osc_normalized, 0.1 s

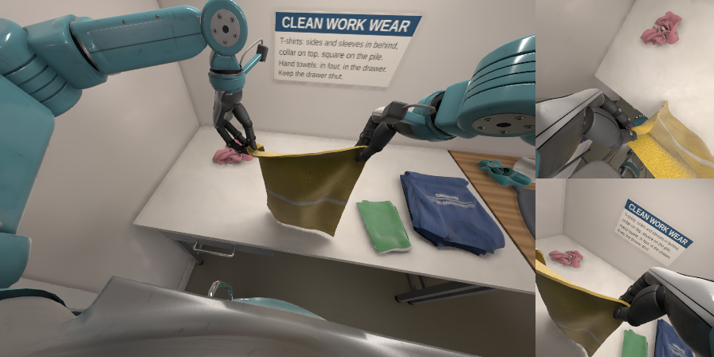R 420 -132 1272, 3 21 -98, 100 0 3, 0, tips 15 37 125, 21 47 125, 4 48 126. L 421 118 1253, -21 -55 -81, -10 -81 57, 0, tips 16 -35 124, 22 -49 125, 5 -48 126. Base. Head 10 50. Camera 100 13 1532, 63 11 -77, 18 -98 0

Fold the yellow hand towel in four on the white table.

[-0.019, 0.005, -0.039, -0.001, 0.010, -0.002, 1.00, 0.000, 0.000, 0.000, 0.000, 0.000, 0.000, 0.000, 0.000, 0.000, -0.012, 0.000, -0.048, -0.009, -0.005, 0.010, 1.00, 0.000, 0.000, 0.000, 0.000, 0.000, 0.000, 0.000, 0.000, 0.000, 0.000, 0.000, 0.000, 0.000, 0.000]
